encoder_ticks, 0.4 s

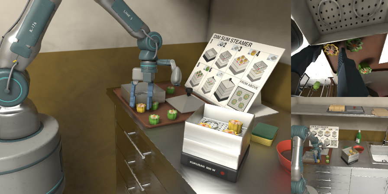R joints 5 24 110 -14 51 125, 501 -89 32, -11 -18 -98, 86 -51 0, 47. Torso joints 141. Camera 84 -932 446, 41 83 -37, 90 -43 2
2107,2323,3305,1889,2633,3470,47,141

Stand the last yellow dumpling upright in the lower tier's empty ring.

2107,2328,3305,1888,2630,3472,35,141
